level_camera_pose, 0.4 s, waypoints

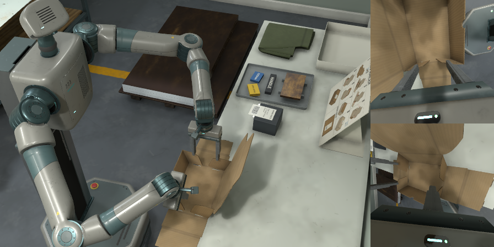R -55 1360 969, 21 87 45, -27 50 -83, 0. L 33 1387 1198, 2 100 0, -95 2 32, 92. Base. Camera 2290, -3 71 71, 100 4 0
R486840492521587545473550417000 L508847549502600500405502532092 B500500500

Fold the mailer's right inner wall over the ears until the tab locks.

R466850467522577560476564427000 L507852546502600500405502532075
